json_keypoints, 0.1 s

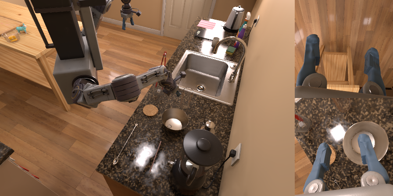R 484 -164 1176, 45 29 -84, 55 -83 1, 43. L 317 376 1305, 1 0 -100, -78 -63 -1, 72. Base. Camera 185 -791 1881, 15 65 -75, 98 -22 1
{"right": {"points": [429.8, -199.2, 1276.9, 466.5, -137.9, 1175.4, 501.3, -190.7, 1175.8]}, "left": {"points": [315.6, 376.4, 1424.7, 281.5, 347.0, 1304.3, 352.9, 405.1, 1305.1]}, "base": [0.0, 0.0, 0.000]}

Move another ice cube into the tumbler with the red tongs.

{"right": {"points": [423.0, -135.3, 1270.6, 447.0, -65.0, 1168.5, 497.2, -124.8, 1169.0]}, "left": {"points": [315.5, 376.6, 1424.8, 281.4, 347.1, 1304.4, 352.8, 405.1, 1305.1]}, "base": [0.0, -0.1, 0.000]}
